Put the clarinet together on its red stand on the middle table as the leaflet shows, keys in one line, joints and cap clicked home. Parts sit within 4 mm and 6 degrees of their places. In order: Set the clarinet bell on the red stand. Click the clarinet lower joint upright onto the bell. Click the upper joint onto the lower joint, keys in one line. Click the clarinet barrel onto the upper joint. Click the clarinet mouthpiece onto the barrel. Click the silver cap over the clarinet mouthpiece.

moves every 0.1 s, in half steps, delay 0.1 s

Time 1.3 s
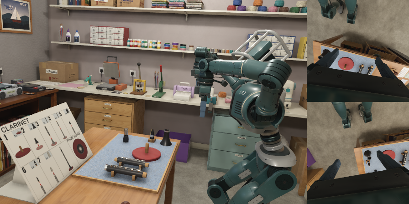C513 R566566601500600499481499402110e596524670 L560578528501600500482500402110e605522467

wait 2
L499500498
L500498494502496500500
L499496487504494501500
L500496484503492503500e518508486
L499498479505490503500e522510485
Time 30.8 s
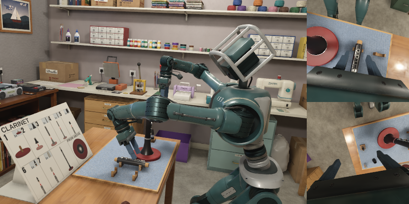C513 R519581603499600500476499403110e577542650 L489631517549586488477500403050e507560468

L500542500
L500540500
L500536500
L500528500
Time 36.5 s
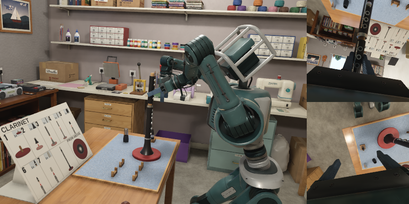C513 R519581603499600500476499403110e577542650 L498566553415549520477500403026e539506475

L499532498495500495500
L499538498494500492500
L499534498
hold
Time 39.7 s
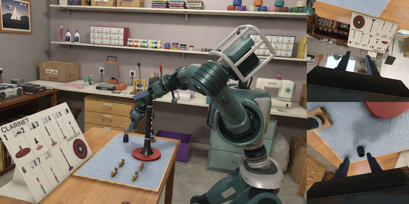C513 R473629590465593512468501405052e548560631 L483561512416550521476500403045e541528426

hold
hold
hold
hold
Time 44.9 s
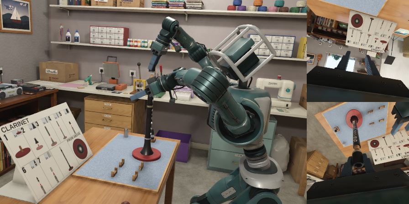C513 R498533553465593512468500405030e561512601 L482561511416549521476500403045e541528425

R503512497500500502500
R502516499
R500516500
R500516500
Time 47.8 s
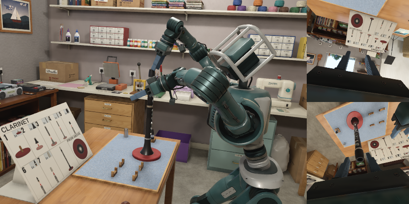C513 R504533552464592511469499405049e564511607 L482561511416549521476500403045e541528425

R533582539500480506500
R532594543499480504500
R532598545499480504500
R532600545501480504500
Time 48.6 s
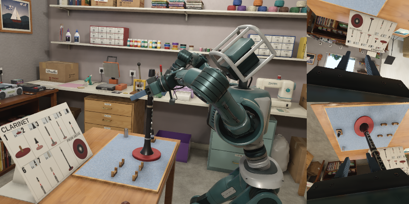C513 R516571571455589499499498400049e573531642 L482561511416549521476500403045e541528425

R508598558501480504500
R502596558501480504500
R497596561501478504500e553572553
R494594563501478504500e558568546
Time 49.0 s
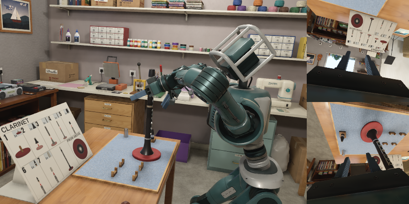C513 R518591583452587492514499401049e582547655 L482561511416549521476500403045e541528425

R492592564499480504500e560568538
R490592564499480504500e559562529
R487592561501478504500
R485586552501480504500
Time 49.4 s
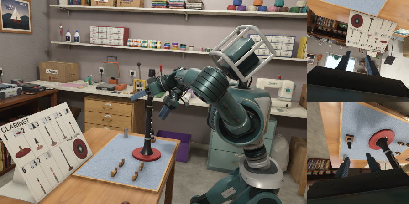C513 R515613598451586483531499405049e594560661 L482561511416549521476500403045e541528425

R483572533501488504500
R482552514
R487528501
hold
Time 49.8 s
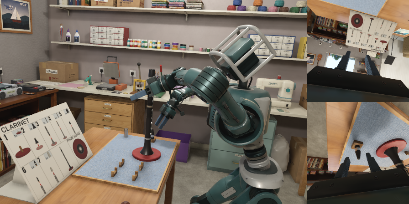C513 R512625602450585481536500407049e595565662 L482561511416549521476500403045e541528425

hold
hold
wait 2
R498498500
hold
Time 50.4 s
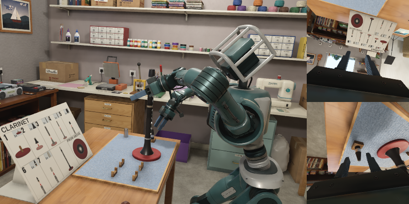C513 R512625602450585481536500407049e594565662 L482561511416549521476500403045e541528425

hold
hold
R488518497
R477536492
R472546489
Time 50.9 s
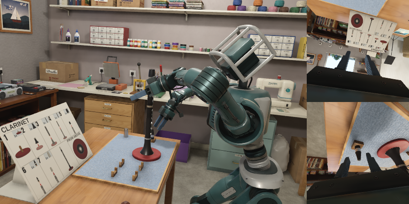C513 R510627601450585481536500407049e591566661 L482561511415549521476500403045e541528425

R474542489
R478538490
R481532493
R489518495
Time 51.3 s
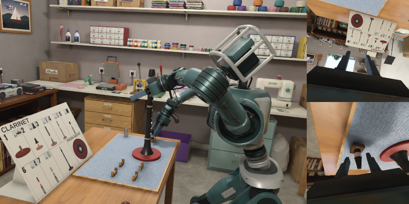C513 R505635599450585481536500407049e584568659 L482561511416549521476500403045e541528425

R496506499
hold
R500500500500500500460
R500500500500500498460
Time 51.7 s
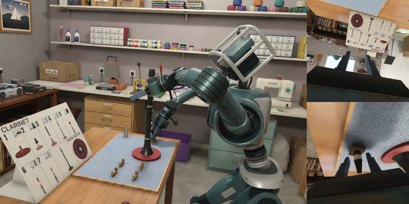C513 R504637599450585481536500407049e584569659 L482561511416549521476500403045e541528425

R500500500500500498460
R500498500500500500462
hold
hold
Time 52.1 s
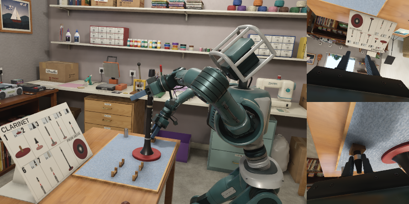C513 R504637599451585481536500407022e584569659 L482561511416549521476500403045e541528425

R500500500
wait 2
R500476500e504486501
R500448498e508472502
R502418492
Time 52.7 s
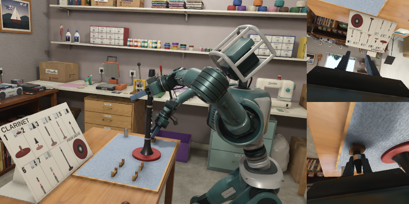C513 R504634599451585481536500407021e584566659 L482561511416549521476500403045e541528425

R503404486
R503394480
R503394474
R503394472e492454490
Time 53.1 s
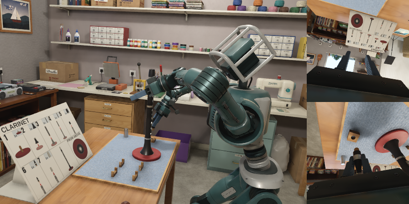C513 R505613596451585481536500407021e585558659 L482561511415549521476500403045e541528425

R505396472e491452487
R505396472e491452485
R503396472e488454482
R503396472e488452481
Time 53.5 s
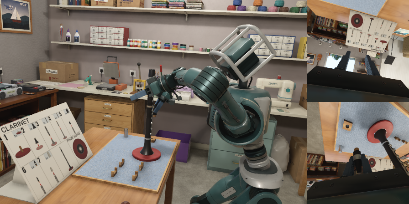C513 R506592590451585481536500407021e583548656 L482561511416549521476500403045e541528425

R503394472
R503396472
R503396472
R502396469
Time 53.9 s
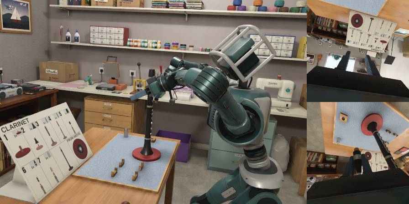C513 R506570584451585481536500407021e580539650 L482561511415549521476500403045e541528425

R500396467e485446463
R499398463e484444457
R498398460e483446452
R494400457e479448445
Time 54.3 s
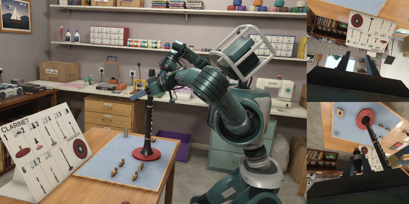C513 R507548577451585481536500407021e576527641 L482561511415549521476500403045e541528425

R490404452e478448439
R484414442e473450427
R476424432e471454418
R470440422501500502500e466460413
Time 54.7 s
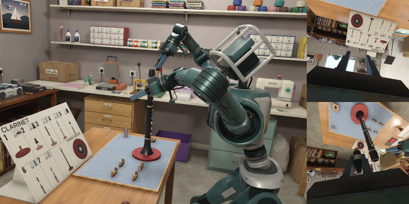C513 R504529566451585481536500407021e571517626 L482561511415549521476500403045e541528425

R466458423e468468415
R474484442
R484504467
R493508488
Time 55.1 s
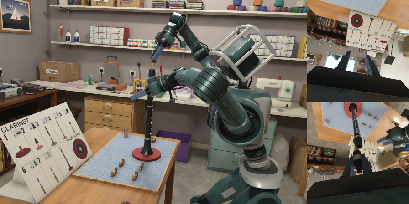C513 R499522552450585482536501407021e566513614 L482561510415549521476500403045e541528425

R499504498
hold
hold
R498504500
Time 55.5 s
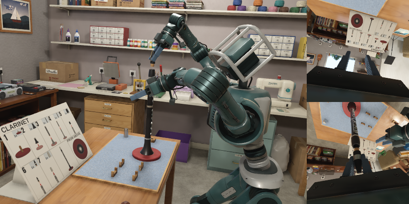C513 R498523551450585482536501407021e566513614 L482561511416549521476500403045e541528425

R498508500
R498512501500498498500
R500514502
R500516500500500500500
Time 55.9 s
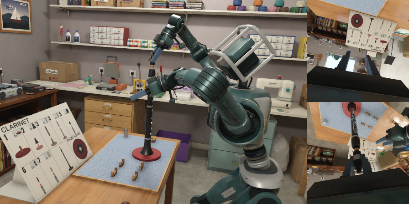C513 R498525551451585482537501407021e565514615 L482561511416549521476500403045e541528425

R500516500
R500516500
R500518500
R498524501500500498500
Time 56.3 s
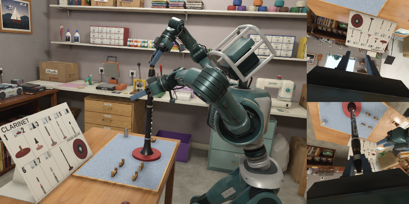C513 R498528551450585482536501407021e565515616 L482561511415549521476500403045e541528425

R496528501501500496500
R494532500504500493500
R492532500504500493500
R492534500
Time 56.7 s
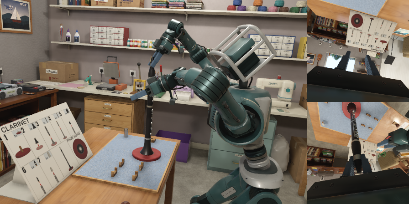C513 R498530551451585481536501407021e564516617 L482561511415549521476500403045e541528425

hold
hold
R496522501503500495500
R498510501502500499500
R500504500
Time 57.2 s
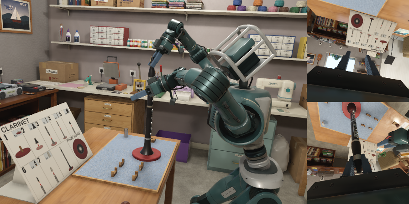C513 R498530551451585481536501407021e564516617 L482561511416549521476500403045e541528425

R500500500500500500519
hold
hold
R502498500
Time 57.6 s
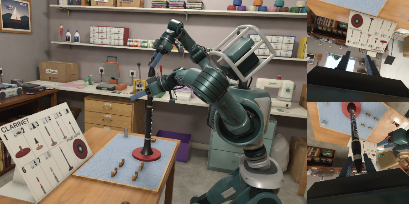C513 R498530551451585481536500407040e564516617 L482561511416549521476500403045e541528425

R504496501
R513478505
R524460510
R533454517
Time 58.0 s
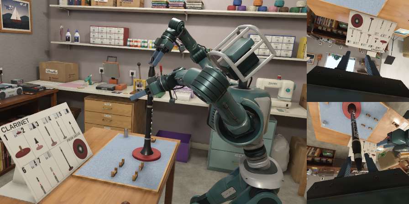C513 R500525552451585481536501407040e566514617 L482561511416549521476500403045e541528425

R533466525500500500514e528486513
R523504541500504500500
R513546555500506500500
R505578563500508500500
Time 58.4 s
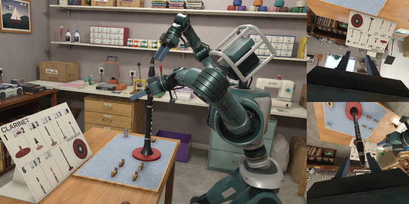C513 R505525560450585483534501406054e571515624 L482561511416549521476500403045e541528425

R500588564500508500500
R497592561500506500500
R491594560500506498500e518546558
R483596558500506498500e516546550
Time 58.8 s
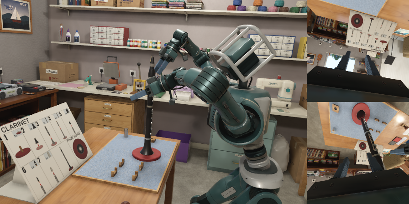C513 R504547575449585485529501404054e574525638 L482561511416549521476500403045e541528425

R480592553500506500500e512546542
R477594550500506500500e509548539
R473594549500506500500e506546533
R467594549500506500500e503546528
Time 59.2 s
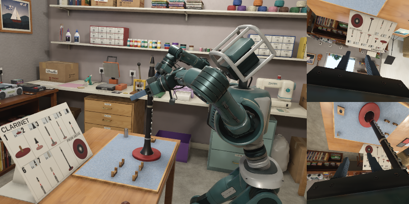C513 R500564584449585487526501403054e576535646 L482561511416549521476500403045e541528425

R465594547500506500500e500544523
R464594544
R462592544500504500500
R460592543500506500500
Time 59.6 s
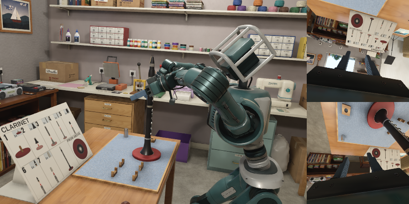C513 R492584593449585488523500403054e576544651 L482561511416549521476500403045e541528425

R460592543500506500500
R460594543500506500500
R460592543500506500500e487534503
R461592542500504500500e485534500
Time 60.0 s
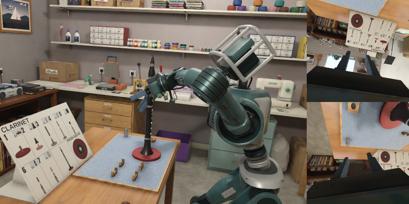C513 R483603602448585490518500402054e573553652 L482561511416549521476500403045e541528425

R459592539500504500500e480538497
R459594539500506500500e477542494
R460588535e474534489
R465572522e474530487
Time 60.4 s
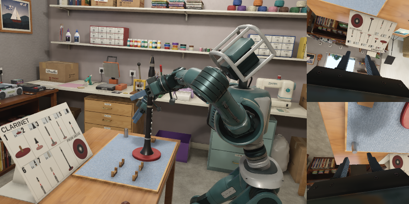C513 R474624611448585492515500401054e568561651 L482561511416549521476500403045e541528425

R473550510500502502500
R485526502
hold
hold
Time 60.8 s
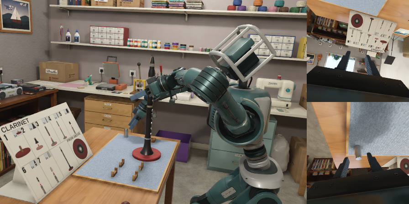C513 R471629611448585492514500401054e565564649 L482561511416549521476500403045e541528425

hold
R490514499
R478530497
R474538496
R476536496
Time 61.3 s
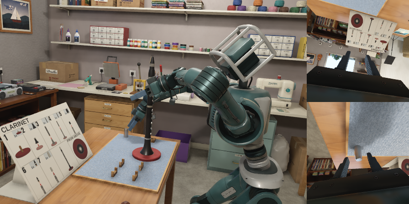C513 R468633611448585492514500401054e562566647 L482561511416549521476500403045e541528425

R480532497
R484528498
R490514499
hold
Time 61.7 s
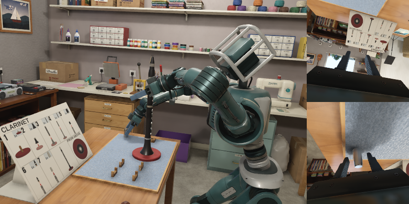C513 R464640610448585492514500401054e559570644 L482561511416549521476500403045e541528425

R500500500
R500500500500500500460
R500500500500500500460
R500500500500500500460
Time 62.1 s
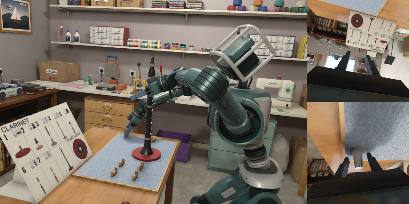C513 R464640610448585492514500401040e559570644 L482561511416549521476500403045e541528425

R500500500500500500460
R500500500
hold
hold
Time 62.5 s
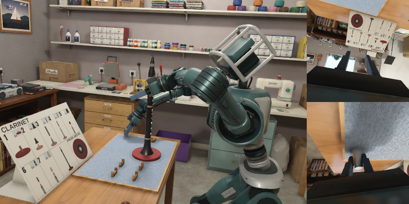C513 R464640610448585492514500401026e559570644 L482561511416549521476500403045e541528425

hold
R500472498
R501442494
R506412483
R513398472
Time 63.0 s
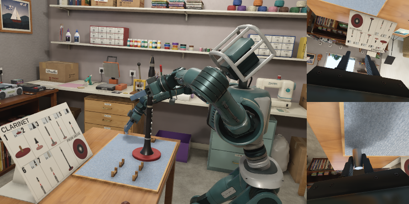C513 R465629609448585492514500401026e560565645 L482561511416549521476500403045e541528425

R517390467
R515390465e507444496
R515392465e504442491
R516390463
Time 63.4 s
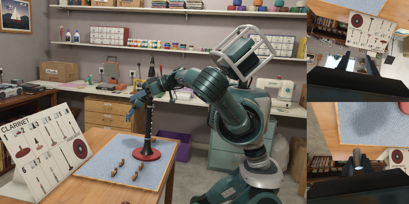C513 R469604601448585492514500401026e562554645 L482561511415549521476500403045e541528425

R518392463
R515392465
R515392465
R515390465
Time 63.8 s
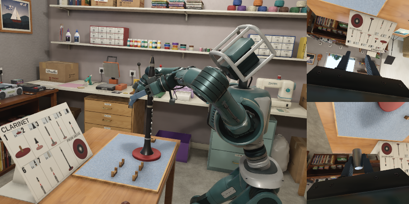C513 R472584594448585492514500401026e563544642 L482561511416549521476500403045e541528425

R517390465
R516392463e500446467
R516392463
R518392461
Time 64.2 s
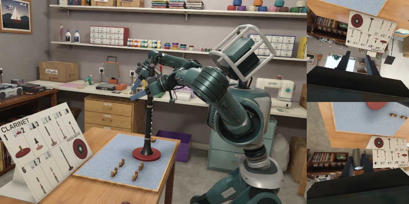C513 R476558586448585492514500401026e562533635 L482561511416549521476500403045e541528425

R521392460
R521394460
R522396456
R524396455502500500500
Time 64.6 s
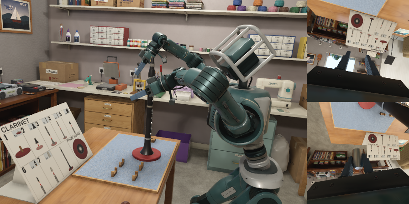C513 R480539578448585492514500401026e562524625 L482561511415549521476500403045e541528425

R527398451e507448434
R530402448e510448428
R538412441
R543420435500498500500
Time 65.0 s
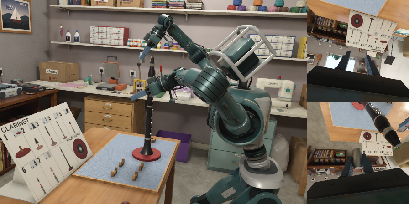C513 R486518567448585493514501401026e564513611 L482561511416549521476500403045e541528425

R552440426
R554460427500500498500
R543486443
R525504465
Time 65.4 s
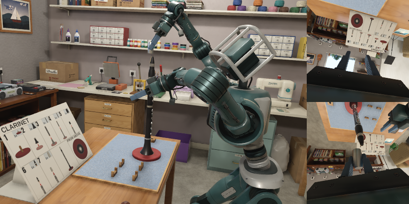C513 R497509553449585493514501401026e567508601 L482561511415549521476500403045e541528425

R510510486500500500500
hold
R500500500
hold
hold
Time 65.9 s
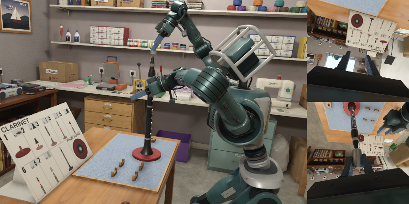C513 R498511551449586493514501401026e567508601 L482561511416549521476500403045e541528425

R498502501
R496508501498500501500
R496524499
R498536500
R500542500
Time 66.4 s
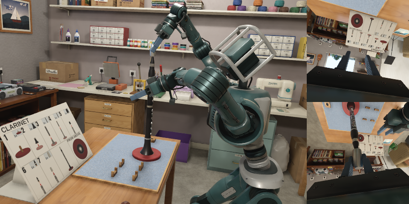C513 R497515551448585492515500401026e566509605 L482561511416549521476500403045e541528425

R500542500
R500538502
R500532502
R500526500
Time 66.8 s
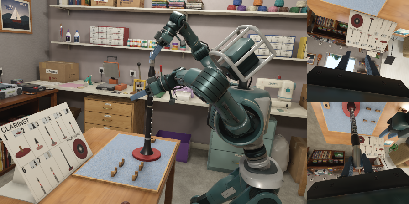C513 R497523552448585492514500401026e565511610 L482561511416549521476500403045e541528425

R500522498
R498522500500500498500
R496522501501500496500
R494526500503500495500e496502499
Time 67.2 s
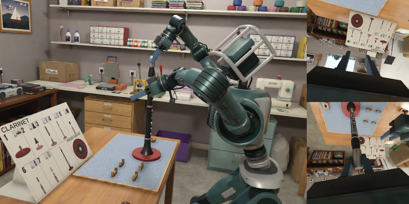C513 R498526551448585492515500401026e565512611 L482561511415549521476500403045e541528425

R490534499504500493500
R490536498
hold
hold
R494522500501500496500
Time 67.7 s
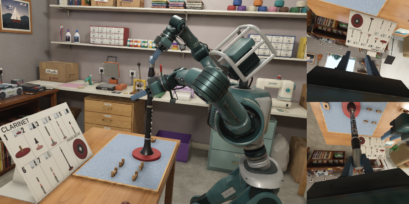C513 R497526551448585493514500401026e565512611 L483561511415549521476500403045e541528425

R498512501500500498500
R500504502
R502500500500500500500
R500496500
